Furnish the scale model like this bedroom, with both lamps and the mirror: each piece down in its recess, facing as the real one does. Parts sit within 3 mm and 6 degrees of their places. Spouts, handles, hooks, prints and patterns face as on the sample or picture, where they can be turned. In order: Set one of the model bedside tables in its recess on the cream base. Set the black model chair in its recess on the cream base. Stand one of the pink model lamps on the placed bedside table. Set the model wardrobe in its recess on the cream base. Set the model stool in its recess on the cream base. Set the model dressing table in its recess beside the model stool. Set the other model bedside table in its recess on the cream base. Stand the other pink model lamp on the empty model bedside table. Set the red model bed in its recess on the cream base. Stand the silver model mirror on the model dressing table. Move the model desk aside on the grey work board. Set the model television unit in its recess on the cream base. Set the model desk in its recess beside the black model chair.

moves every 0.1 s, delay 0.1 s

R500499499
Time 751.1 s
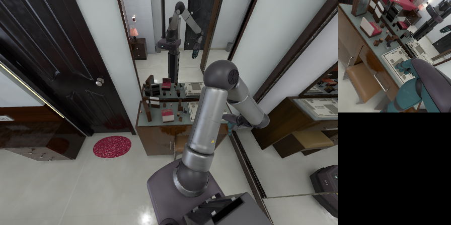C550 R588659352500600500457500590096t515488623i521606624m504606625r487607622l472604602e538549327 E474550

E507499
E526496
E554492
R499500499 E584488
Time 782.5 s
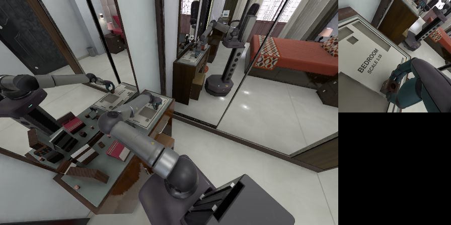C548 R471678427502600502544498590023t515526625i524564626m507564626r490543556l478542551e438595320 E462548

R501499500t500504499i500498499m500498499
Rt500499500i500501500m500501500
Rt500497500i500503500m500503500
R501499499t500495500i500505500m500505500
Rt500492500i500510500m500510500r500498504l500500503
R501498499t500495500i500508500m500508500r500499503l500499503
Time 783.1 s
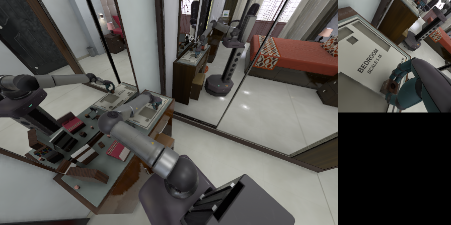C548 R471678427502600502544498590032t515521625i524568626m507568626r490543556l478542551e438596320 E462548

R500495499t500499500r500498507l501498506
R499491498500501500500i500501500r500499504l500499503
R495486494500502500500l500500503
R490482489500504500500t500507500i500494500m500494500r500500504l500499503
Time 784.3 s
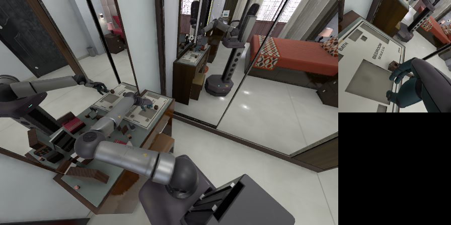C548 R452665405501600501559499581023t515528624i524566626m506566625r490540566l479539560e428596296 E462548

R462492449499510501500
R463494450500510501500
R465497452499509501500
R468500455499508500500
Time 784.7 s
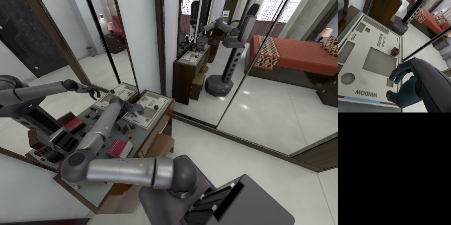C548 R439663388501600501568499573023t515528624i524566626m507566626r490540566l479539560e426600279 E462548

R472502461499507500500e500511470
R477504467499506500500
R483505475500505500500
R488506482
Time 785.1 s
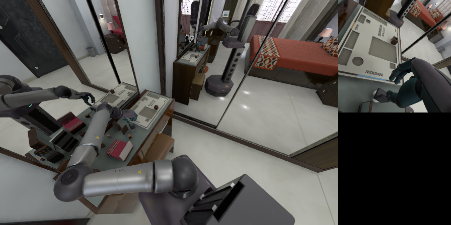C548 R429663375501600500574500567023t515528624i524566626m507566626r490540566l479539560e425603268 E462548

R494504490500502500500
hold
hold
R501500499
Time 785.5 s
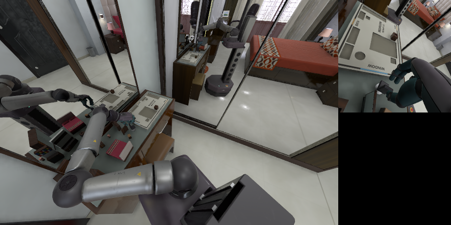C548 R427665371501600500576499565023t515528624i524566626m507566626r490540566l479539560e426604265 E462548

hold
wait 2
R501504500500500501500
R501509501
R502512501
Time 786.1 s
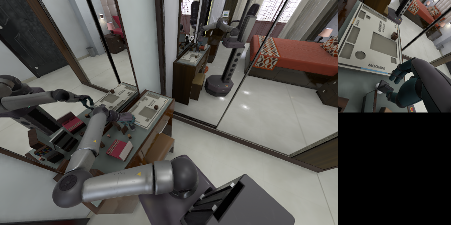C548 R426666371500600500576500565023t515528624i524566626m507566626r490540566l479539560e426604264 E462548

R502512500500499501500t500505500i500494500m500494500
R501510500
R501507500t500505500i500493500m500494500
R501505500t500505500i500493500m500494500
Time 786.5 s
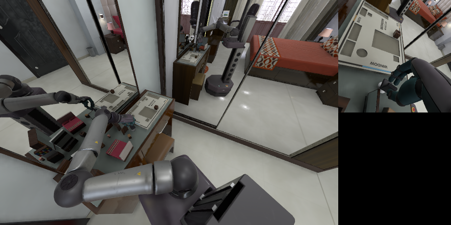C548 R426670371500600500575500566013t515532625i524561626m507560626r490540566l479539560e425606265 E462548

Rt500505500i500493500m500494500
R501501500t499505500i499493500m500494500
R501501500t500501499i499497499m500498499
Rt500507498i499496498m499497498r500500499l500500499
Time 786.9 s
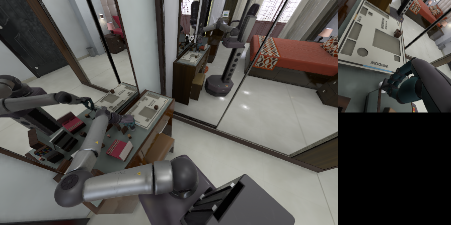C548 R426671371499600500575500566005t515535625i524555627m507555626r490540566l479539560e425606265 E462548

Rt501513496i498494497m499495497r500500497l500500497
Rt502518494i499496497m499495497l501500497
R502500499r500500497
R502497499t503516494i499495497r500500497l501501497
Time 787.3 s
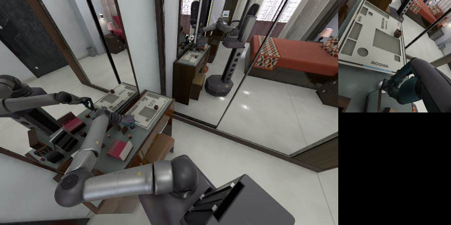C548 R426671371499600500575501566003t514536624i524553626m506555625r490540563l479539557e425606265 E462548

R501492500t502514495i498493497m500493497
R501484500i498492497r500500497e501495499
R501479500t502513496r499500497l500500498e501494499
R502483500
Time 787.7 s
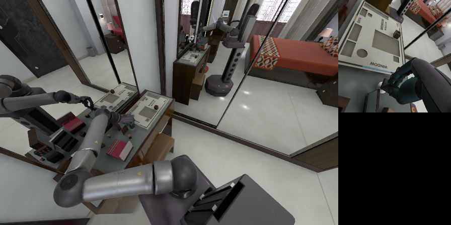C548 R426668371499600500575500566003t515537624i524555626m506555625r491540560l479540554e426605265 E462548

R502490500r500501498l500500498
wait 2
Rr499501499l500501499
hold
R501498500500499500500
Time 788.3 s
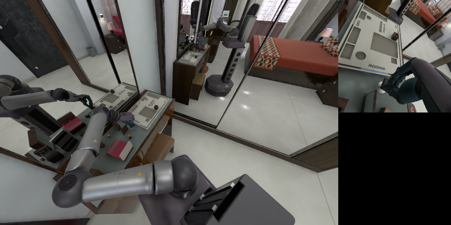C548 R427665371499600500575501566003t515537624i524555626m506555625r490542557l479541552e426604264 E462548

R501496501500496500500r500501499l500501499
R501494503500492500500
R502492505501488500500
R502491507501484501500
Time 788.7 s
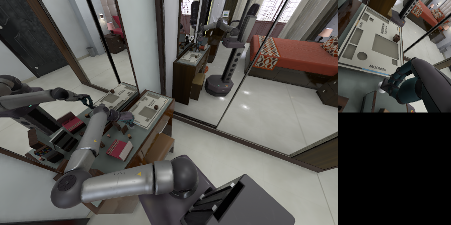C548 R427664372500600500571500570003t515537624i524555626m506555625r490542556l478542551e426603264 E462548

R501490510501481501500
R501490513501478501500
R500490515501477501500
R500491517501476502500e506473509
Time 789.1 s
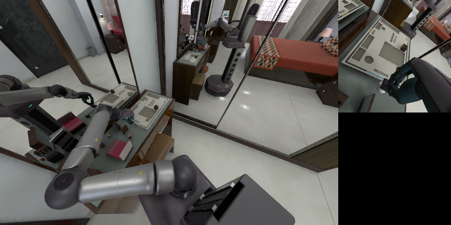C548 R426660376499600501553500585003t515537624i524555626m506555625r490542556l478542551e427597263 E462548

R500491518501476502500
R500492519501476502500
R500492520501476502500
R499493521501475502500
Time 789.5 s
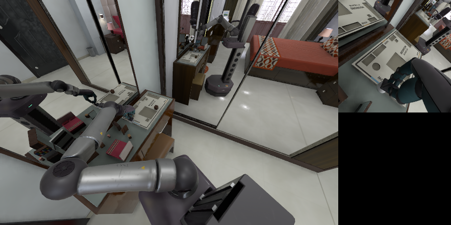C548 R426658382497600500527501596003t515537624i524555626m506555625r490542556l478542551e430586268 E462548

R499493522501475502500
R500494522501475502500
R500496522501476502500
R499497522500476502500e533462549
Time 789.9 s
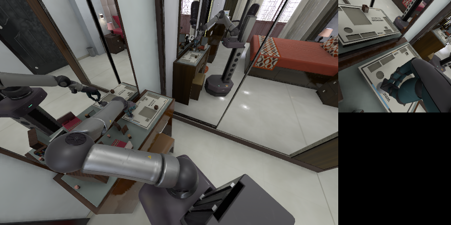C548 R425656389495600499498500600003t515537624i524555626m506555625r490542556l478542551e437571279 E462548

R499499522500476502500e535468551
R499501521500475502500e536474552
R500504519500475502500e536481551
R500507518500476502500t501513495m499494497r500501500e532488548
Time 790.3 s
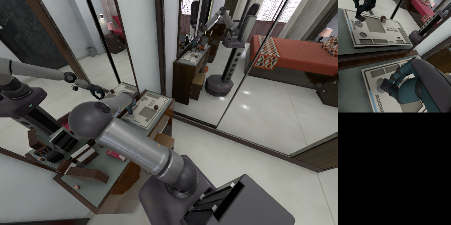C548 R424657396493600497470501596003t515537624i524555626m506555625r490542556l478542551e448559296 E462548

R500510516500478502500e527496545
R500513515500480502500e521502540
R500515512500483502500e516507535
R500514509500487502500e510509527
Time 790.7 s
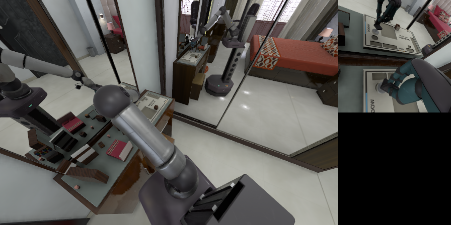C548 R424661402492600495447500585003t515537624i524555626m506555625r490543556l478542551e457557311 E462548

R500511505500491501500
R501507502
hold
hold
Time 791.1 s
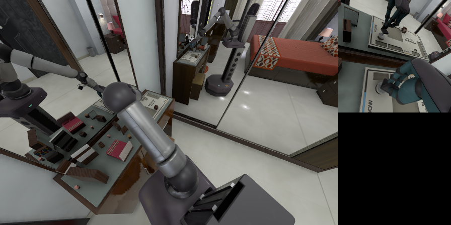C548 R423664404492600494439500579003t515537624i524555626m506555625r490543556l478542551e460559318 E462548

hold
R501500500500499501500
R501502500501499501500
R502504499501498502500
R502505499501498502500
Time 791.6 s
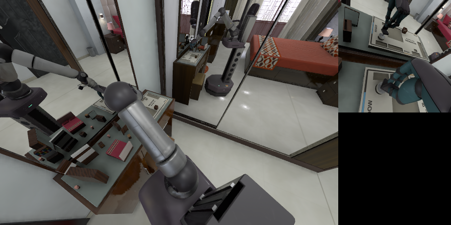C548 R423665404491599494438499578003t515537624i524555626m506555625r490543556l478542551e461559319 E462548

R502504499501499502500
R502503500
R502502500t500512496
hold
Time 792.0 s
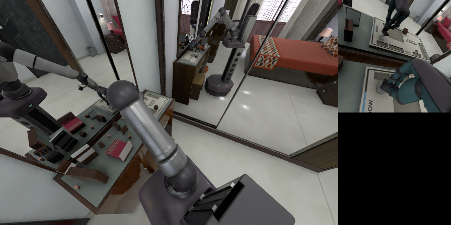C548 R424667404490599495437497578003t515537624i524555626m506555625r490543556l478542551e462559321 E462548

R501500500501500499500
R500500498502500497500
R498501497504500495500
R497501496505500494500
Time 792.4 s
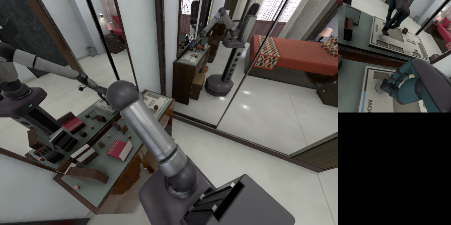C548 R424667404491600497437497578003t515537624i524555626m506555625r490543556l478542551e462559321 E462548

R496502496505500494500
R496502496505500495500
R496503496504500496500
R498502497503500497500
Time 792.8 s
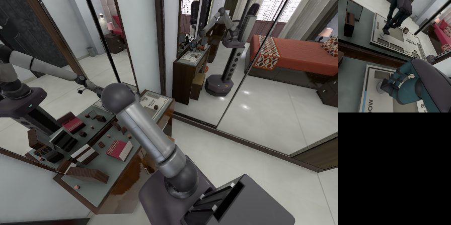C548 R422668403498600502437497577003t515537624i524554626m506555625r490543556l478542551e459559318 E462548

hold
hold
hold
R501500500t501509497i499494497m500496498
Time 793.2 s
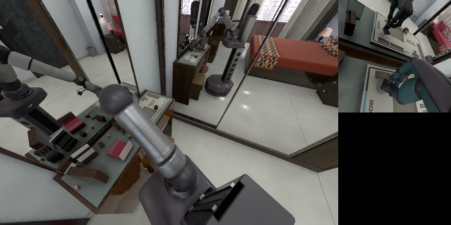C548 R422668402500600504437497577003t515537624i524554626m506555625r490543556l478542551e458559316 E462548

Rt500503499i500498499m500499499
Rt500499500i500502500m500501500
Rt500497500i500504500m500504500
R501499499t500495500i499507500m500506500
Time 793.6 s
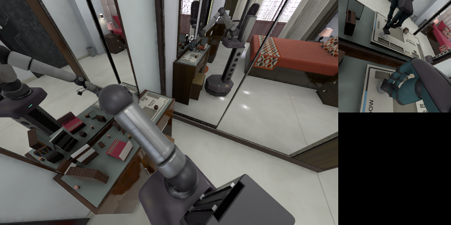C548 R422668402500600504437497577006t515535624i524556626m506556625r490543556l478542551e458559316 E462548

Rt500493500i500508500m500507500r500500503l500499501
R498497497500501500500t500497500r500498506l501498505
R494497494i500502500r500499504l500498504
R486496487500504500500r500498505l501499506
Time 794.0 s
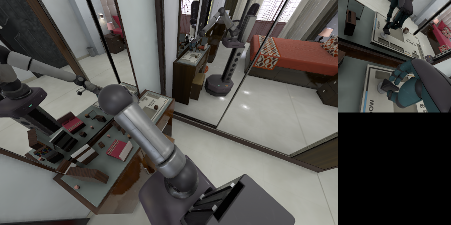C548 R421668402500600504437497578019t514529624i524564626m506563625r490542560l478540554e458559316 E462548

R478496479499506500500t500494500i500506500m500506500r500498503
R471496468499508500500t500493500i500507500m500507500r500498503l501500504
R467496461499510500500r500500502l500500502e466511448
R464497454499512500500r500500502e461517436
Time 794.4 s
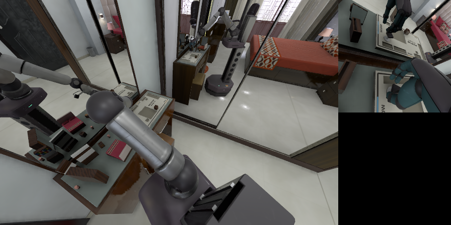C548 R413667394501600503443498582029t514525624i524569626m506569625r490540564l479539559e452560308 E462548

R462498450499513500500e460526427
R463501448499513500500e463533424
R465504448499514501500e468540424
R468508450499514501500
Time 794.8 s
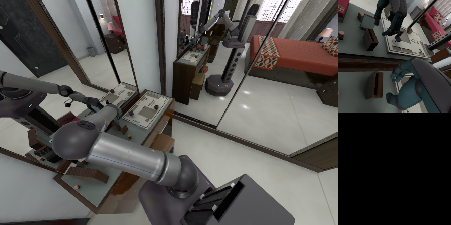C548 R401667378501600502455499589032t514523624i523570626m506571625r490540566l479539559e440567286 E462548

R470513453499513501500
R475517460499512500500
R480520466499510500500
R486520475499508501500
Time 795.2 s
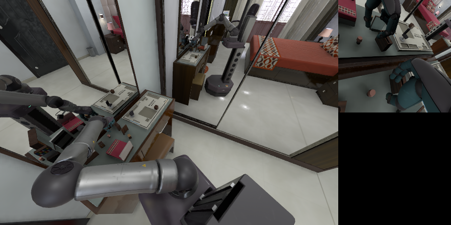C548 R391671363501600500469500595032t514523624i523570626m506571625r490540566l479539559e432581264 E462548

R491517483499506501500
R495511490
R499505496500502500500
hold
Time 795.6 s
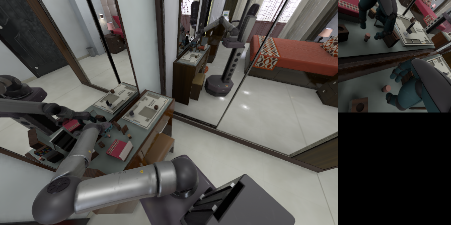C548 R387677357500600500476500597032t514523624i523570626m506571625r490540566l479539559e431590257 E462548

hold
hold
R501503500
R501507500
R501510500
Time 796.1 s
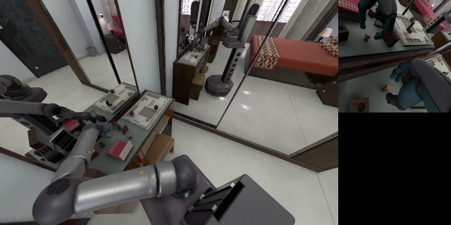C548 R387677357500600500476500597032t514523624i523570626m506571625r490540566l479539559e430591256 E462548

R501510500t501504500i500495500m500495500
R501508499
R501506499t500504500i500495500e498507500
Rt500503500i500494500m500495500e499505498
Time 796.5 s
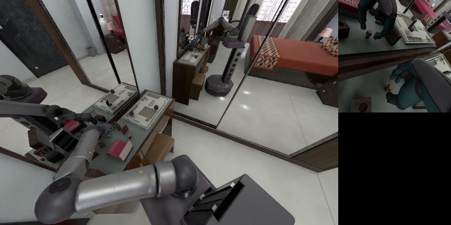C548 R387681357500600500476500597026t515526624i523567626m506567625r490540566l479539559e430593257 E462548

R501502500t500503500i500495500
R501501500i500494500m501495500
R501501500t500503501i500494500m501495500
Rt500503500i500494500m500495500
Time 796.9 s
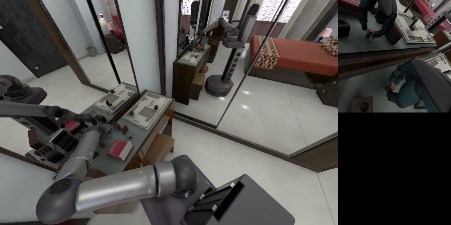C548 R387682357500600500476500597017t515529624i524561626m506562625r490540566l479539559e429594257 E462548

R501500500t500504500i500494500m500495500
Rt500501500i500497500m500495500
R501499500t500502499i500497499m500499499
R501496500t501508498i499496498m500498498r500500499l500500499
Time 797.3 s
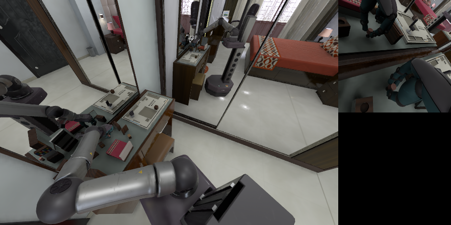C548 R387683357500600500476500597011t515530625i524556626m507557626r490540566l479539559e429594257 E462548

R501491500t501513497i499495498m499497498r500500497l501500497
R501484500t501512497
R502479499i499494498m499495498r500500497
R502483499r500500497l500500498
